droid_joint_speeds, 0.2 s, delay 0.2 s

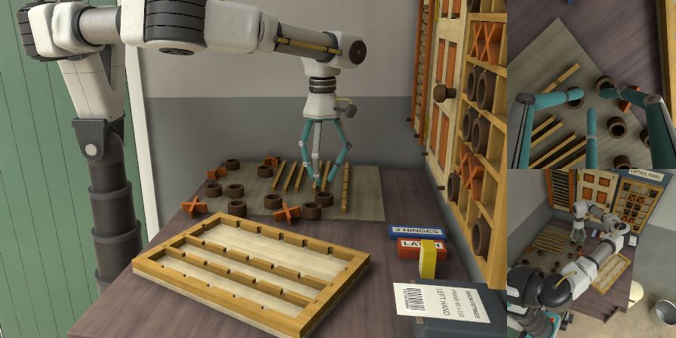R joints 94 32 -106 76 -84 78 25, 600 -124 94, -1 0 -100, -95 -30 1, 29, tips 0 -21 199, 18 11 199, -18 11 199. Torso joints 439. Base. Camera 599 -1120 458, -15 93 -32, 99 14 -4

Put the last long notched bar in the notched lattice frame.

[-0.12, -0.62, 0.05, -0.74, 0.07, 0.03, 0.42, 0.83, 0.000, 0.000, 0.000, 0.000, 0.000, 0.000, 0.000, 0.000, 0.000, 0.000, 0.000, 0.000, 0.00]
